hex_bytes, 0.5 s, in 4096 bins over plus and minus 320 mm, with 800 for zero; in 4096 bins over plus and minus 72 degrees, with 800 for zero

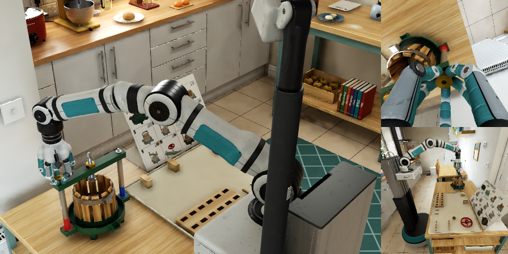R -429 987 1303, 0 100 0, -84 0 55, 22, tips 0 -19 146, 17 -6 146, 11 15 146, -9 17 147, -19 -5 146. Base. Camera 1251, 0 52 85, 100 0 0

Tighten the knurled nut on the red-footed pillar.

8007FD8017FA7FDE29F41800800800800800800800800800800800800800800800800800800
